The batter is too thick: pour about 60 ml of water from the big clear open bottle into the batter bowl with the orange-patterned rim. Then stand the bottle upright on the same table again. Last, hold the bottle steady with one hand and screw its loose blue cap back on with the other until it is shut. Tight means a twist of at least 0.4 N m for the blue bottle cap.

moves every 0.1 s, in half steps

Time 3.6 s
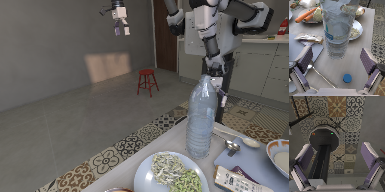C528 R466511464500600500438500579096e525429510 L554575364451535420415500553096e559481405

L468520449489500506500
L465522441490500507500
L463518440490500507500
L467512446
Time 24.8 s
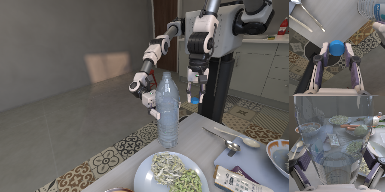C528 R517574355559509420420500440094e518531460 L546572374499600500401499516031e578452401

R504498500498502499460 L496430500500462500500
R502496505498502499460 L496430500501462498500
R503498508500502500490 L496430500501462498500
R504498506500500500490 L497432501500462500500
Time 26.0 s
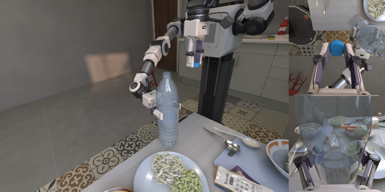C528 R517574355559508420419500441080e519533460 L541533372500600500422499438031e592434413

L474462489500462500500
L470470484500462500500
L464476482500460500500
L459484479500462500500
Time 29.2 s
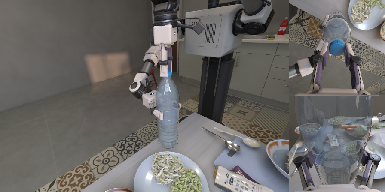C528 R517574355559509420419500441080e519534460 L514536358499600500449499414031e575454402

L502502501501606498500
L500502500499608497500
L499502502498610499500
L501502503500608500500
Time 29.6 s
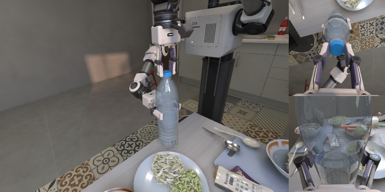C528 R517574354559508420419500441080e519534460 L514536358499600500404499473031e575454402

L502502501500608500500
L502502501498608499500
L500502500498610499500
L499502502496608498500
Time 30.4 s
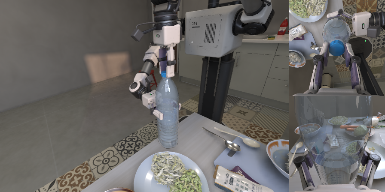C528 R517574354559508420419500441080e519533460 L514536358500600501469499595031e575455401

L499500502497608501500
L499500502496610500500
L499500502497610501500
L499500502497608501500
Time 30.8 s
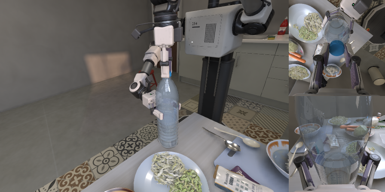C528 R517574355559508419419500441080e519533460 L514536358501600501544499590031e575455401

L499500502497608503500
L499498502497608503500
L498498504499608502500
L498498504499610502500
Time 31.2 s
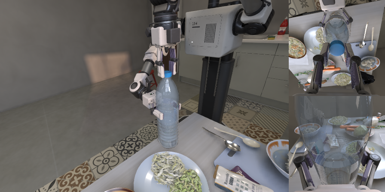C528 R517574355559508419419500441080e519533460 L514536358501600501594499535031e575455401

L498498504498610504500
L500498504498606504500
L500498504499588502500
L500498504502568501500
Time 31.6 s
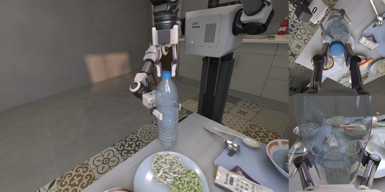C528 R516574354557509419418500442080e519532460 L514536358500600499597500477032e575455402

L502498505502542501500
L501498503
hold
hold
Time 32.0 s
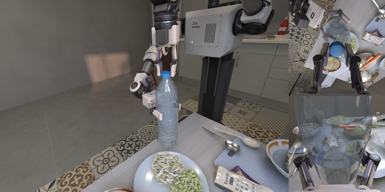C528 R516574354557509419418500442080e519532460 L514536358500600500592500461031e575455402

R507498510500496500516 L501498503500506500528
hold
L501498503500504500500
hold
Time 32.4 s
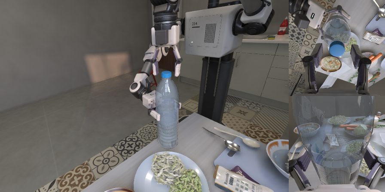C528 R517575354558509419419500441096e519533460 L514536358500600500591500460060e575454402

hold
hold
R498496514 L501488503
R488496527 L501472503
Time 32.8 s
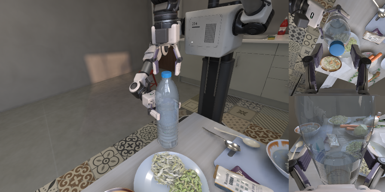C528 R516575355559509420419500441096e518532460 L514535358500600500591500459060e575454402

R476494544 L508450506
R465494559 L519436511
R456494568 L538436519
R452496573 L557448525
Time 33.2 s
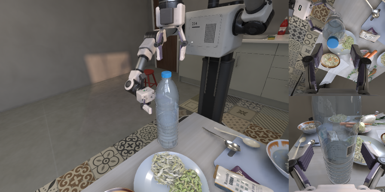C528 R508574367558509419419500442096e512520461 L519523360499600500591500459060e580447405

R450496572 L563464526
R452496568 L556474523
R458498560 L537484516
R467498549 L516494507
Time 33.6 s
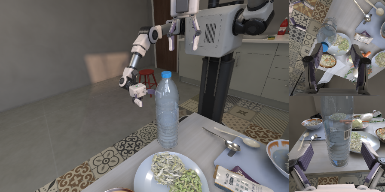C528 R499574379558509419419500441096e504514466 L529518363499600499591501459060e589438409

R477500531
R491498516
hold
L503498503
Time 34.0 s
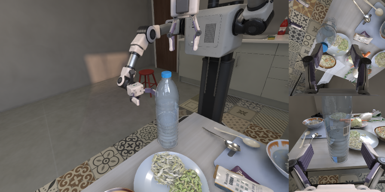C528 R497574382559509420419500441096e502513468 L529519363500600500591500459060e589438409

hold
hold
hold
hold
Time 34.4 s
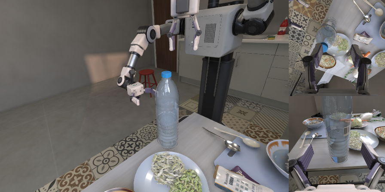C528 R497574382559509420419500441096e502513468 L529519363500600500591500459060e589438409

R502496505
hold
L503498503
hold
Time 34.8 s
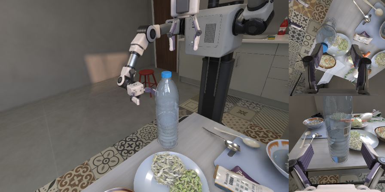C528 R497574382559509420419500441096e502512468 L529519363500600500591500459060e589438409

hold
hold
hold
hold
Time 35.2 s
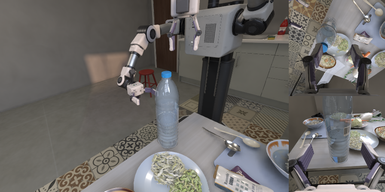C528 R497574382559509420419500441096e502512468 L529519363500600500591500459060e589438409

hold
hold
hold
hold
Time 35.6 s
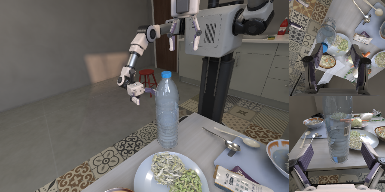C528 R497574382559509420419500441096e502512468 L529519363500600500591500459060e589438409

hold
hold
hold
hold
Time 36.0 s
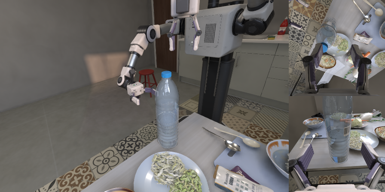C528 R497574382559509420419500441096e502512468 L529519363500600500591500459060e589438409

done
